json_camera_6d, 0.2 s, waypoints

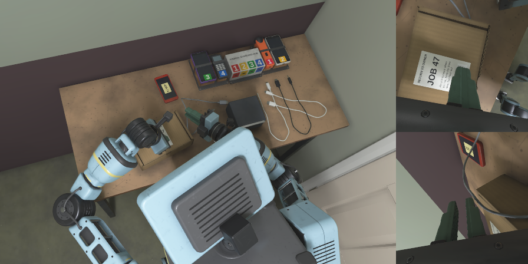R -34 -71 1306, -76 -51 41, -4 66 75, 13. L -116 26 1255, 26 11 96, 52 82 -24, 0. Base. Camera 1302, 12 -35 -93
{"right": {"position": [-0.034, -0.071, 1.306], "rotation": [0.651, -0.556, 0.516, -0.035, 0.657, 0.753], "gripper": 0.013}, "left": {"position": [-0.116, 0.026, 1.255], "rotation": [0.812, -0.562, -0.158, 0.521, 0.819, -0.240], "gripper": 0.000}, "base": [0.000, 0.000, 0.000]}

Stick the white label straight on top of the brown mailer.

{"right": {"position": [-0.023, -0.074, 1.296], "rotation": [0.652, -0.556, 0.516, -0.035, 0.657, 0.753], "gripper": 0.053}, "left": {"position": [-0.128, 0.030, 1.245], "rotation": [0.812, -0.562, -0.158, 0.521, 0.819, -0.239], "gripper": 0.040}, "base": [0.000, 0.000, 0.000]}
